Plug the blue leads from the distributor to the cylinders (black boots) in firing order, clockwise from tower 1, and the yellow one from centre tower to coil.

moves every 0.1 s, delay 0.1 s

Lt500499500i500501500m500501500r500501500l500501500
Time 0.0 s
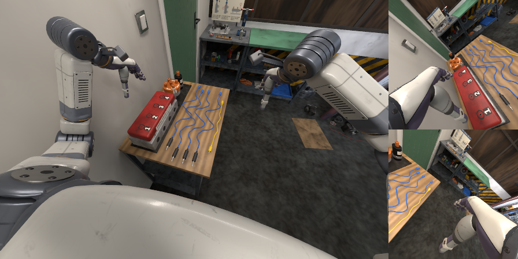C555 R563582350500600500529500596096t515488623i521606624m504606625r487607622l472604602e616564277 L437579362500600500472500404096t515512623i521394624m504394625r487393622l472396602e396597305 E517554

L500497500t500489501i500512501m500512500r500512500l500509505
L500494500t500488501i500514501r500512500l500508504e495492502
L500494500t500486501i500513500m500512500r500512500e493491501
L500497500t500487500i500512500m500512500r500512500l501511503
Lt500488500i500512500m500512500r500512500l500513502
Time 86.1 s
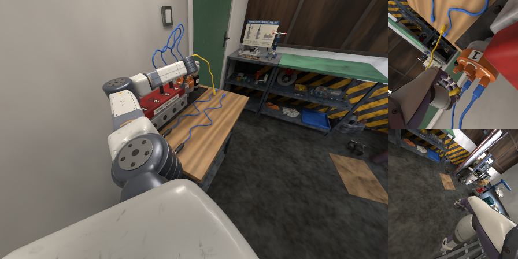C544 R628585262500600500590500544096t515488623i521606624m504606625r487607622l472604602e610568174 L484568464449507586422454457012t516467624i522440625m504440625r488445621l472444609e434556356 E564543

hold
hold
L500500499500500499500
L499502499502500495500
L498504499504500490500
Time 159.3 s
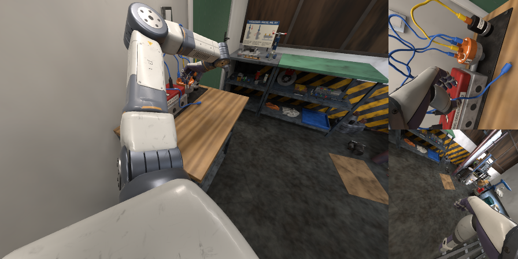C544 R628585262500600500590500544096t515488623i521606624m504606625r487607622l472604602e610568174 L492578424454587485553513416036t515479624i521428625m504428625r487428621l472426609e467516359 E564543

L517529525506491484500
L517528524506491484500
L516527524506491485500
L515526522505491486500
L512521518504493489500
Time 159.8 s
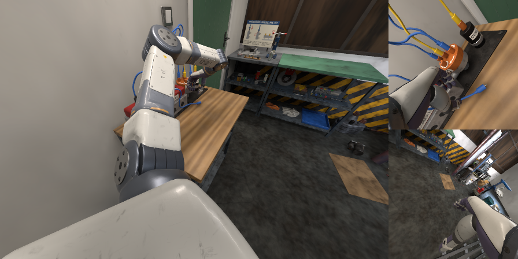C544 R628585262500600500590500544096t515488623i521606624m504606625r487607622l472604602e610568174 L502594437482598489569504427036t515479624i521428625m504428625r487428621l472426609e475526364 E564543

L509515513503496492500
L505507506502498496500
L502502502501499498500
L500500500
hold
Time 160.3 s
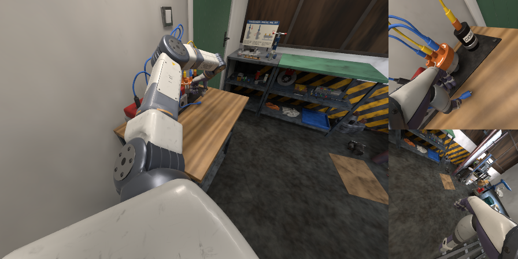C544 R628585262500600500590500544096t515488623i521606624m504606625r487607622l472604602e610568174 L505599442493599491573499432036t515479624i521428625m504428625r487428621l472426609e478529365 E564543

L499502500r500502500l500502500
L499510499t501492499i500503500m500502500
L499519499501501500500t500497500m500503500
L499524499t501489498i500505499
L499525499501500500500t500501500i500499500m500499500
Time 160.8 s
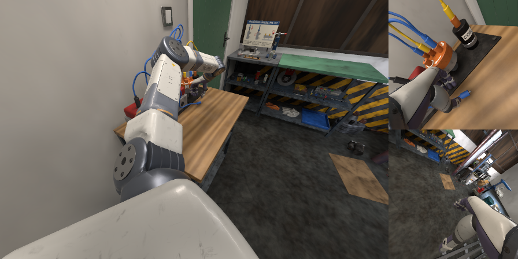C544 R628585262500600500590500544096t515488623i521606624m504606625r487607622l472604602e610568174 L505604441493599492573500431029t515474624i521431625m504430625r487429621l472427609e477531365 E564543

L499522499501500500500t500503500i500499500m500500501
L500517499t499505501i500499501
L500514499m500501500
L499513499
L500508500
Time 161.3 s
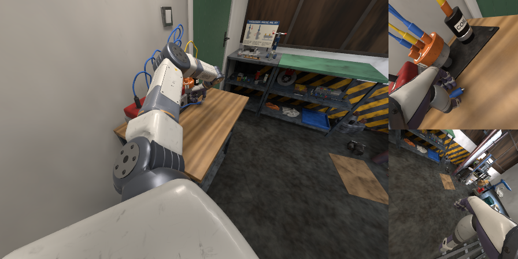C544 R628585262500600500590500544096t515488623i521606624m504606625r487607622l472604602e610568174 L505614441493599493573501431030t515476624i521431626m504430626r487429621l472428609e479535366 E564543

hold
L500500500
Lt500496500i500506500m500505500r500504500l500505500
hold
Lt500496500i500506500m500505500r500504500l500505500
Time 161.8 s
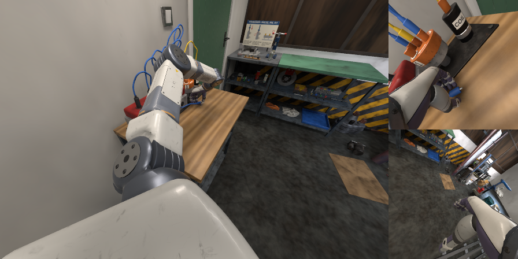C544 R628585262500600500590500544096t515488623i521606624m504606625r487607622l472604602e610568174 L504616441493600493573501431023t515473624i521435626m504434625r487432621l472431609e479535366 E564543

Lt500496500i500506500m500505500r500504500l500506500
Li500506500m500505500r500504500l500506500
Lt500496500i500506500m500505500r500504500l500506500
Lt500501500i500502499m500505500r500504500l501506500
Lm500505500r500504500l501506500
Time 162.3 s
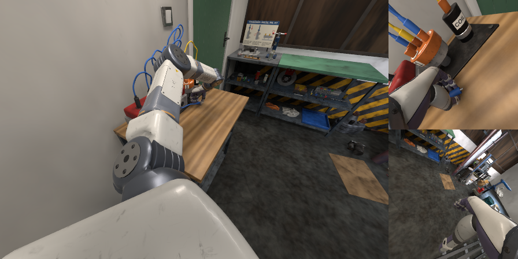C544 R628585262500600500590500544096t515488623i521606624m504606625r487607622l472604602e610568174 L504616441493600493573501431015t515470625i521441626m504441626r487438621l472440609e479535366 E564543

Lt501488496i500508497m500502498r500509500l500505500
Lt502474491i499514496m500503497
Lt504466486i499518493m501506496
Li499519493m501508497
L500501500l500501500
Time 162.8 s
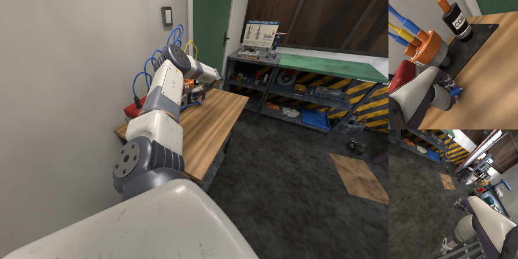C544 R628585262500600500590500544096t515488623i521606624m504606625r487607622l472604602e610568174 L504616441493600493573501431011t515467624i521441626m504441625r487445622l472445609e479535366 E564543

Li499520492m500509496r501505498
Lt503468487i498521492m500510496l500502500
L500499500
L500489501
L501478501t503468486i503524491m501511496l501502500
